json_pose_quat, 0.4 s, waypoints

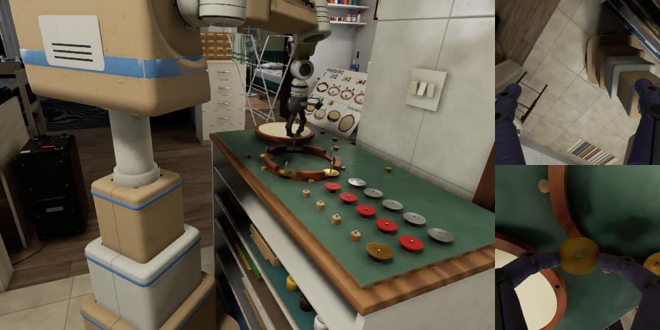R 480 -297 956, 0 0 -100, -99 11 0, 36, tips 0 -25 130, 0 27 131. L 293 341 1244, 0 0 -100, 0 -100 0, 126, tips 0 75 146, 0 -74 147. Base. Camera -533 -633 1290, 81 43 -40, 47 -88 3
{"right": {"position": [0.480, -0.297, 0.956], "rotation": [0.002, -0.668, 0.744, 0.001], "gripper": 0.036, "thumb": [0.000, -0.025, 0.130], "index": [0.000, 0.027, 0.131]}, "left": {"position": [0.293, 0.341, 1.244], "rotation": [0.000, 1.000, 0.000, -0.001], "gripper": 0.126, "thumb": [0.000, 0.075, 0.146], "index": [0.000, -0.074, 0.147]}, "base": [0.000, 0.000, 0.000]}

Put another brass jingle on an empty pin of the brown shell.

{"right": {"position": [0.483, -0.295, 0.942], "rotation": [0.001, -0.668, 0.744, 0.000], "gripper": 0.021, "thumb": [0.000, -0.022, 0.129], "index": [0.000, 0.022, 0.129]}, "left": {"position": [0.293, 0.341, 1.243]}}
